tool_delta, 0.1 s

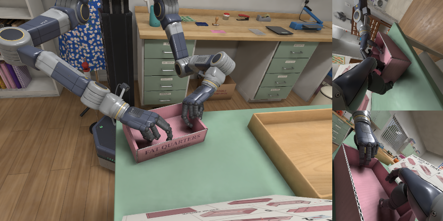R 14 470 423, 48 86 -16, 82 -51 -27, 57, tips 15 11 124, 24 83 126, 7 83 125, -10 40 66, -22 39 59. L 139 478 516, 10 89 -45, 93 8 37, 16, tips 15 -31 124, 23 -62 125, 6 -62 125, -10 -40 66, -22 -39 60. Base. Camera 1310, 5 64 77, 100 -8 0

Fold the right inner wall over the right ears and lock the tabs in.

R500500500500500500499t500500500i500500500m500500500r500500500l500500500 L501501500500500500501t500500501i500500500m500500500r500500500l500500500 B500500500
